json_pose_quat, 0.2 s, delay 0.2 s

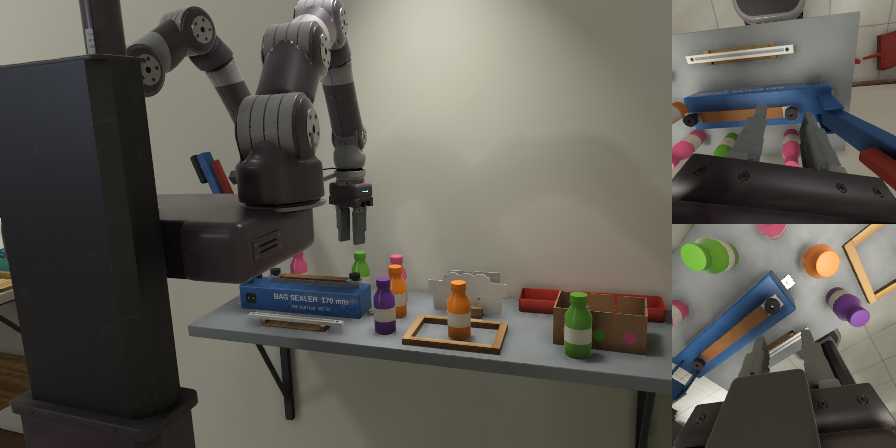R 481 -125 189, -2 2 -100, -46 -89 -1, 40. L 462 87 205, -5 -4 -100, 28 96 -6, 40. Base. Camera -678 -599 472, 90 40 -20, 39 -92 -6
{"right": {"position": [0.481, -0.125, 0.189], "rotation": [0.009, -0.972, 0.234, 0.014], "gripper": 0.040}, "left": {"position": [0.462, 0.087, 0.205], "rotation": [0.023, -0.140, -0.990, 0.025], "gripper": 0.040}, "base": [0.000, 0.000, 0.000]}

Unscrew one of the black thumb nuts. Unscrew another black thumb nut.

{"right": {"position": [0.494, -0.125, 0.170], "rotation": [0.005, -0.976, 0.217, 0.002]}, "left": {"position": [0.489, 0.069, 0.172], "rotation": [0.002, -0.219, -0.976, 0.003]}}
